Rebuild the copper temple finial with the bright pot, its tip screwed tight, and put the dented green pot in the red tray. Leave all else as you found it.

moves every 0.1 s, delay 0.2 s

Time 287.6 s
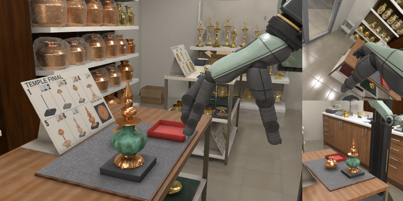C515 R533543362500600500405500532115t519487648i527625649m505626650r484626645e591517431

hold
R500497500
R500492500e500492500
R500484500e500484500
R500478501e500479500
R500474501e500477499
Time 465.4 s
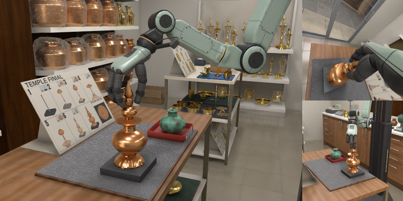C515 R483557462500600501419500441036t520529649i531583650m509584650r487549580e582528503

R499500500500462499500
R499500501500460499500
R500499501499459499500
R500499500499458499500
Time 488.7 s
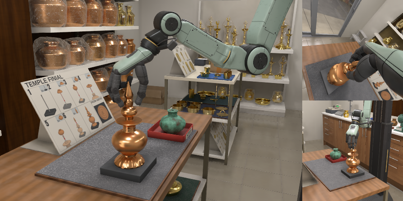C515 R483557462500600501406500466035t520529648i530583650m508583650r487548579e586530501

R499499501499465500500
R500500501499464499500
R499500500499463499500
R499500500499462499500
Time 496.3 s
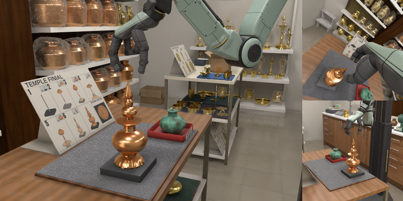C515 R484530463500600500410500543060t519516649i530595650m508596650r487548579e576522487

R525497509500493500500
R534499512
R541500515
R539500514
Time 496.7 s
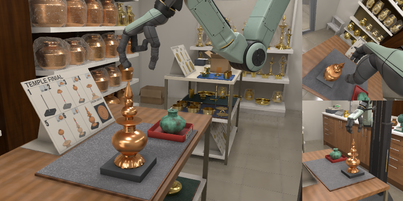C515 R495529466499600500405499531060t519516649i530595650m508596650r487548579e584527492

R530500511
R518501507
hold
R501501500
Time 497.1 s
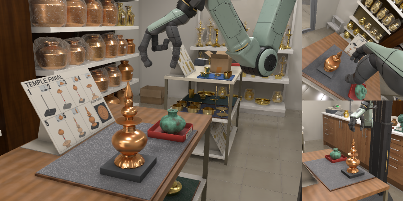C515 R508529471499600500405499531060t519516649i530595650m508596650r487548579e593531496

R500500500500500499500
hold
hold
R500500500
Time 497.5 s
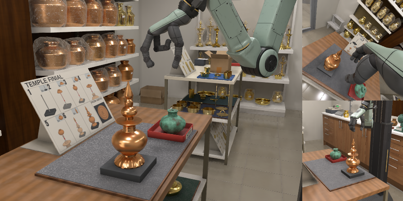C515 R509529471500600500405500531060t519516649i530595650m508596650r487548579e593531496

hold
hold
hold
hold
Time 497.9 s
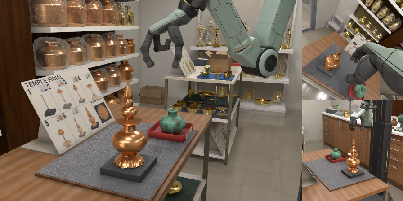C515 R509529471500600500405500531060t519516649i530595650m508596650r487548579e593531496

hold
hold
hold
hold
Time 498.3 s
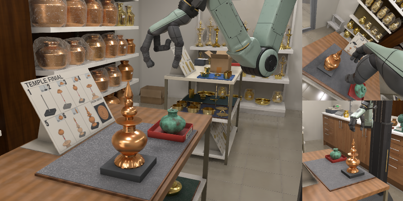C515 R509529471500600500405500531060t519516649i530595650m508596650r487548579e593531496

done
